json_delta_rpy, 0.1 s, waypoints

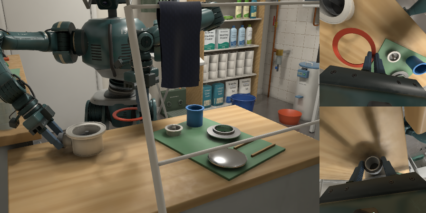R 516 -126 35, -2 59 -81, -100 -4 0, 50. L 481 136 130, 0 0 -100, -74 68 -1, 9. Base. Camera 1381 179 444, -94 1 -33, 2 100 -2

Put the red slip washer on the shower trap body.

{"right": {"position": {"x": 0.0, "y": 0.0, "z": -0.2}, "rotation": {"roll": 0.1, "pitch": 0.0, "yaw": 0.0}, "grip": 0.40}, "left": {"position": {"x": -6.3, "y": -95.9, "z": -15.9}, "rotation": {"roll": 0.1, "pitch": -0.1, "yaw": 0.0}, "grip": 0.05}, "base": {"forward": -0.1, "left": 0.0, "turn_left": 0.0}}
